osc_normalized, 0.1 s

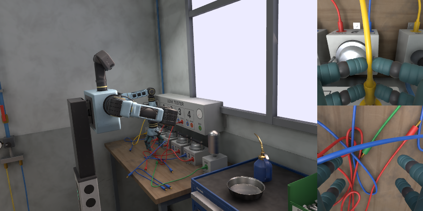R 354 -34 125, 0 -1 -100, -100 -7 0, 71, tips 19 -44 131, 19 43 131, -19 45 131, -19 -44 131. L 561 423 222, 2 0 -100, 1 100 0, 2, tips 19 8 108, 19 -10 108, -19 -12 107, -19 12 107. Base. Camera -269 -1464 674, 42 89 -17, 90 -44 -7

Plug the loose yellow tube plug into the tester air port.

[0.000, 0.000, 0.000, 0.000, 0.000, 0.000, -0.29, 0.000, 0.000, 0.000, 0.000, 0.000, 0.000, 0.000, 0.000, 0.000, 0.000, 0.000, 0.000, 0.018, -0.001, -0.001, 0.005, -0.013, 0.001, 1.00, 0.000, 0.000, 0.000, 0.000, 0.000, 0.000, 0.000, 0.000, 0.000, 0.000, 0.000, 0.000, 0.000, 0.000, 0.000]
